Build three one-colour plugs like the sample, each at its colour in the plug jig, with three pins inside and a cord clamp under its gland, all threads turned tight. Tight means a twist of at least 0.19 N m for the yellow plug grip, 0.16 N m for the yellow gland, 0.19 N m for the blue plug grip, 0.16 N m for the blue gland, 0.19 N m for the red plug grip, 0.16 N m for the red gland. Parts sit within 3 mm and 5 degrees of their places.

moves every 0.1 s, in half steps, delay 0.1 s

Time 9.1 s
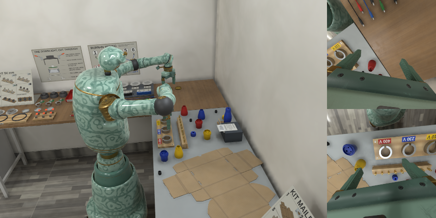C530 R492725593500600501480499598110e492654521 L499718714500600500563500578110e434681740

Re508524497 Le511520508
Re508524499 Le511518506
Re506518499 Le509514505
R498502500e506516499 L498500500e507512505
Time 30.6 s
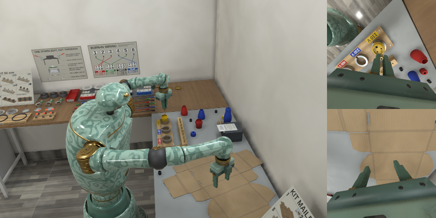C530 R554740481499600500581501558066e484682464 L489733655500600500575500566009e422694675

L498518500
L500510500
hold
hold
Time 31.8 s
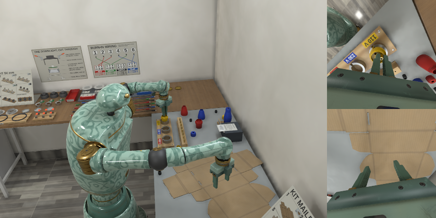C530 R555741481499600500581501558066e484683463 L489746655500600500575500566009e420700674

L496502501
hold
hold
L500502498500500500512
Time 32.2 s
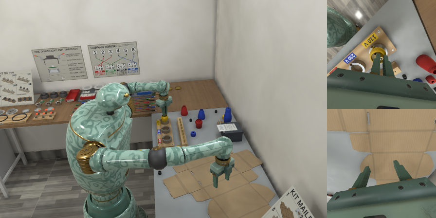C530 R554741481499600500581501558066e484682464 L489746655500600500575500566009e420700674

hold
hold
L498500500
L500496500500502500500
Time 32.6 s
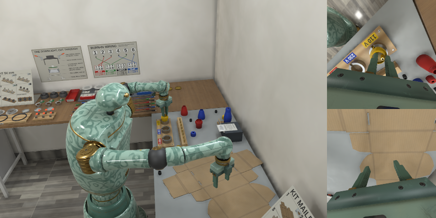C530 R554740481499600500581501558066e484682464 L489746655500600500575500566021e420699674

L502474498500504500500
L508452489500510500500
L529452467500522500500
L552468445500534500500
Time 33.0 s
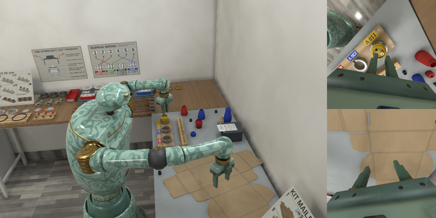C530 R554740481500600500581500558066e484682464 L490740654500600500578500562021e421697675

L570486429500542500500
L575500420500546500500
L576510417500548500500
L573518422500546500500
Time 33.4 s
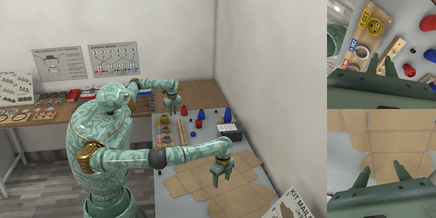C530 R554740481499600500581501558066e484682464 L505737639500600501594500535021e441693675

L554534441498536498500
L535550462498526498500
L516550483500514498500
L505540495
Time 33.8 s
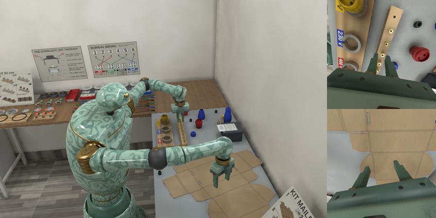C530 R554740481499600500581501558066e484682464 L515745628499600500599501512021e458692672

L498522500
hold
hold
L500498502
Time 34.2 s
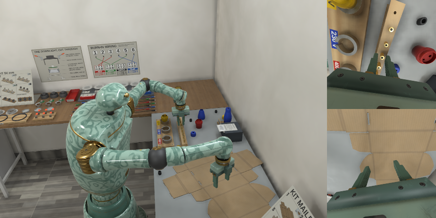C530 R554740481499600500581501558066e484682464 L515750627500600500599500511021e459692671

L500498502500500500479
hold
hold
hold
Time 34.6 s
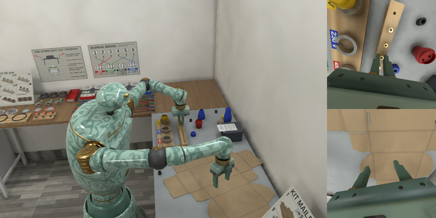C530 R554740481499600500581501558066e484682464 L516749628500600500599500511011e459692671

L498496500
L498482500
L500462500
L500438498
L496424501500502500500
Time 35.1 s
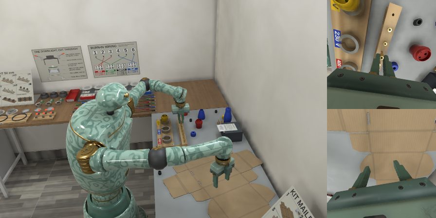C530 R554740481499600500581501558066e484682464 L516744628500600500599500511011e458692671

L482418513500516500500
L462424530500532502500
L441444548500546502500
Re500502500 L426466560500554502500e420520518
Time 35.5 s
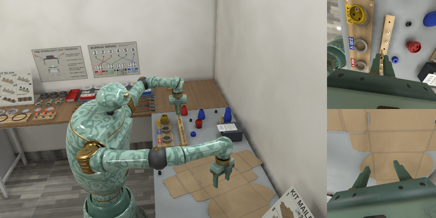C530 R554740481499600500581501558066e484682464 L510728632500600500600500496011e455690672

L415478566500558500500e405530515
Re500500500 L415484566500558500500e400522509
L419500563500556502500e399510501
L426516558501550504500e398508497
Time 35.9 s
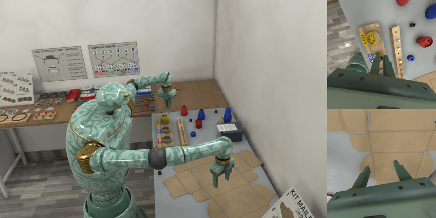C530 R554740481499600500581501558066e484682464 L494724645501600500590499456011e436695676

L449534540500538502500e424512493
L473544520502524500500e456510493
L489532508e479508495
L496512503500504500500e493502497
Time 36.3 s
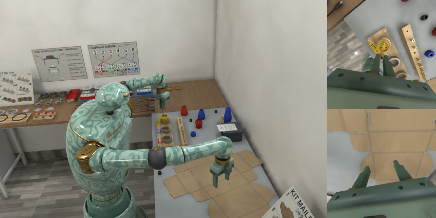C530 R554740481499600500581501558066e484682464 L485732652500600500577500436011e420697675

Le498504500
hold
hold
L500510500
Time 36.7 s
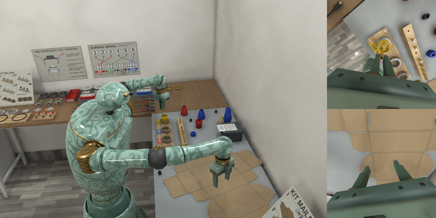C530 R554740481500600500581500558066e484682464 L484732652500600500576500435011e419698674

L502518500
L498522500
L498518500
L498510500
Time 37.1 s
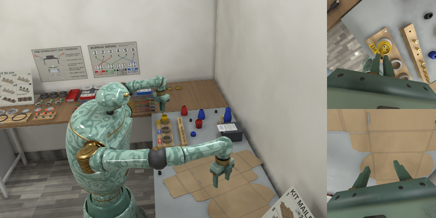C530 R554740481499600500581501558066e484682464 L485736652500600500576500435011e419700674

hold
hold
hold
L500514500
L500530500
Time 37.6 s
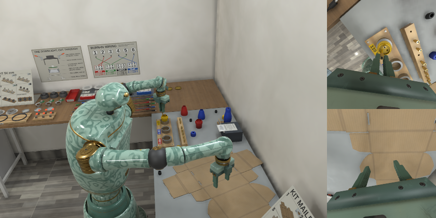C530 R554740481499600500581501558066e484682464 L484737652500600500576500435011e418700674

L498536500
L498534500e495522497
L498526500e498518498
L500516500e497512496
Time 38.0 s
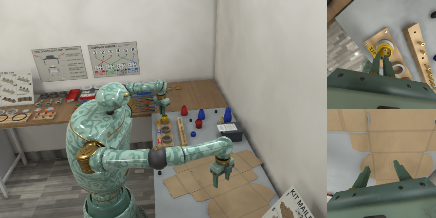C530 R554740481500600500581501558066e484682464 L485744652500600500576500435011e417704673

hold
L498500500
hold
hold
L498500500500500500510
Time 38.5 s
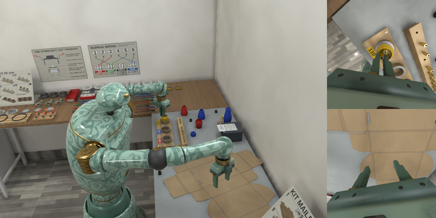C530 R554740481500600500581500558066e484682463 L485746652500600500576500435011e417705673

hold
hold
hold
L504484497500496500500
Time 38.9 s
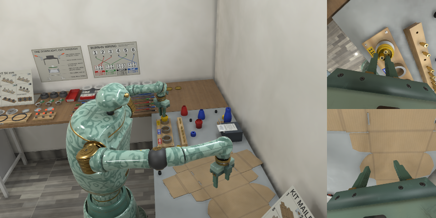C530 R554740481499600500581501558066e484682463 L484746652500600500576500435021e417705673

L510456497500490500500
L535448491500476500500
L570464481500460500500e585462513
L599486475500446502500e611468509
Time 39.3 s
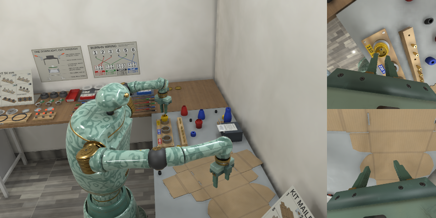C530 R554740481500600500581500558066e484682463 L489738651501600500584500445021e421700674

L611504473500440500500
L599524475500446500500
L572546481502456498500
L541554490502470498500
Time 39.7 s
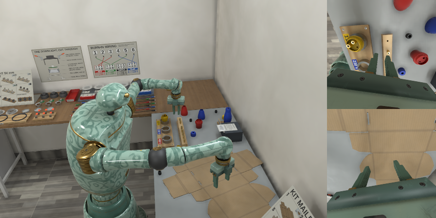C530 R555740481499600500581501558066e484682463 L511741646499600500598501481021e444694675

L518548497
L504532499500496498500
L498516500
hold
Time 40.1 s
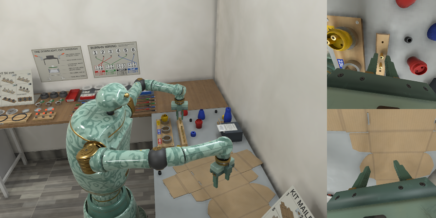C530 R554740481499600500581501558066e484682463 L515750645499600500600501491021e449693674

hold
hold
L498498500500500498479
hold
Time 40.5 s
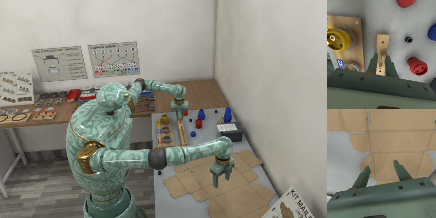C530 R554740481499600500581501558066e484682463 L514750645500600500600500491020e449693674

L500498500500500500500
hold
L498490500
L498472500
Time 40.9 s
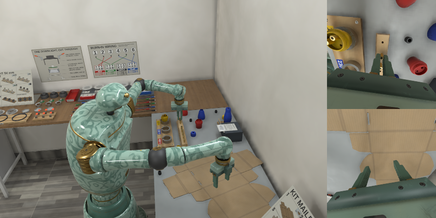C530 R554740481499600500581501558066e484682463 L514750645500600500600500491009e449693674

L498450500
L500430500
L488420502500488500500
L468418505500466500500
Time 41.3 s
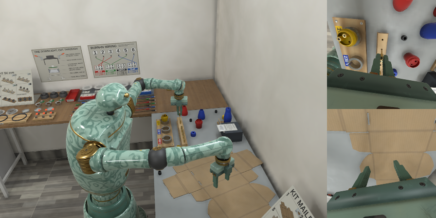C530 R554740481499600500581501558066e484682463 L514738645500600500600500492009e449693674

L443428511500448502500
L422450516500438502500
L412478518500436502500
L412500520500438502500
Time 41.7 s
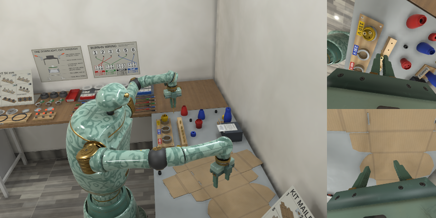C530 R554741481499600500581501558066e484682463 L502725648501600500596499529009e441692675

L429522515500448502500e423510500
L459540508498462502500
L482538503498478502500
L494520501
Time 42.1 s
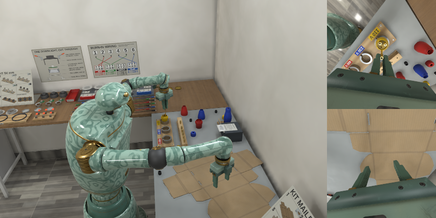C530 R554740481499600500581501558066e484682464 L490731650500600500581500559009e425694675

hold
hold
hold
L498510500
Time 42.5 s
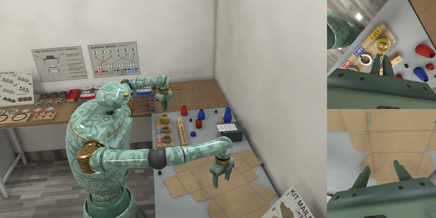C530 R554740481499600500581501558066e484682464 L489732650500600500580500560009e424694675

L498520500
L498522500
L500518500
L500512500
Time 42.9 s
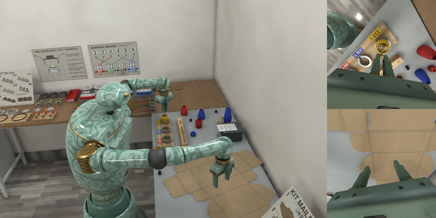C530 R554740481499600500581501558066e484682464 L489736650500600500580500560009e423695675

L498504500
hold
hold
hold
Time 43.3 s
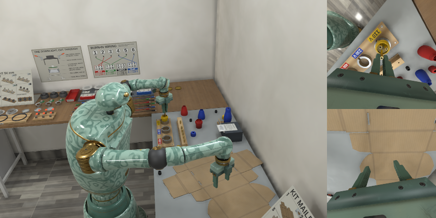C530 R554740481499600500581501558066e484682464 L489737650500600500580500560009e423696675

L500514500
L500528500e500516498
L498536500
L498534500
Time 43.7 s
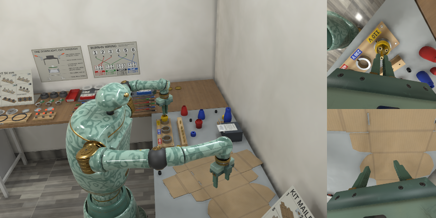C530 R554741481500600500581500558066e484682464 L489741650500600500580500560009e423697675

L498524500
L498514500
L500508500
L500502500502498500500
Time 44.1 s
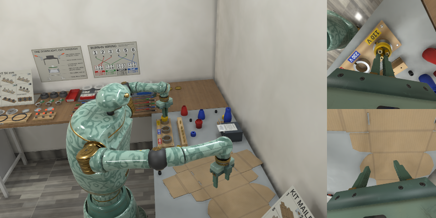C530 R554740481500600500581500558066e484682463 L489746650500600500580500560009e422699675

hold
hold
L498502500500500500540
L498502500500500500540
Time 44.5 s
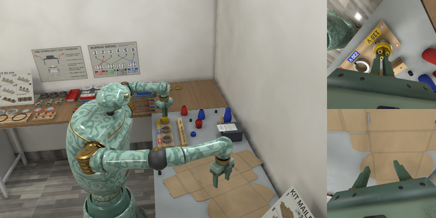C530 R554740481499600500581500558066e484682463 L489746650500600500579500561009e422699675

L498502500500500500540
L500502500500500500517
hold
hold
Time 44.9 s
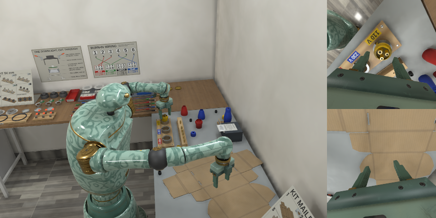C530 R554740481499600500581501558066e484682463 L489746650500600500579500561065e422699675

L500494500
L501472494
L504448483500498500500
L509446450500492500500e537482506
L516464417500484500500
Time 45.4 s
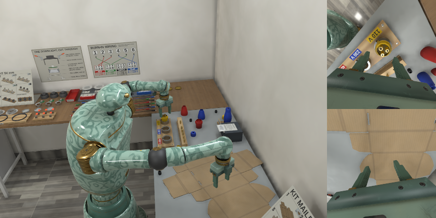C530 R554740481499600500581501558066e484682463 L490741649500600500579500561065e423696675

L522484391500480502500
L526502377498478502500
L526508368498478500500
L525508371498478500500
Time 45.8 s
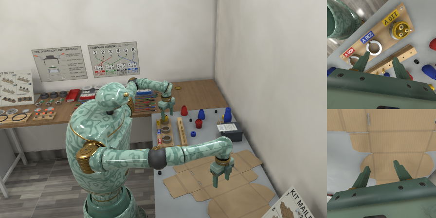C530 R554741481499600500581501558066e484682464 L494736628500600501570500571065e442692675

L525508371500478500500
L525508371498478500500
L526508368498478498500e632488423
L527508370498478498500
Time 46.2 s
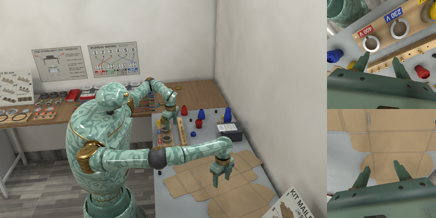C530 R554740481499600500581501558066e484682464 L500738601499600501558500582065e471691666

L527508372500478498500
L525508375498478498500
L520506394498484498500
L514504423
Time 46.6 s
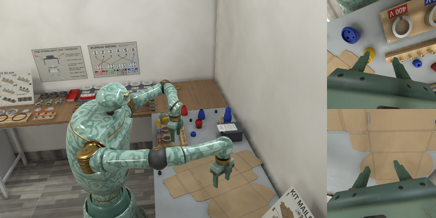C530 R555740481500600500581501558066e484682463 L506740574500600501544499590065e495687645

L508502458498498500500
L504500485
hold
hold
